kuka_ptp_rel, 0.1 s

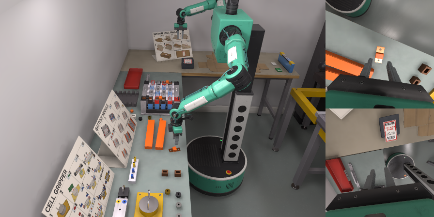R joints 53 103 -61 126 -88 80 116, 358 -505 351, -1 0 -100, -100 0 1, 26. L joints 45 83 -86 96 79 -50 28, 397 583 81, 0 0 -100, -21 98 0, 41. Torso joints 865. Base. Camera 445 1734 1056, 2 -84 -55, -100 -3 1

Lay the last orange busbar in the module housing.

L: PTP_REL {A1 0.12, A2 -1.01, A3 -1.39, A4 -1.20, A5 -0.51, A6 1.70, A7 0.87}
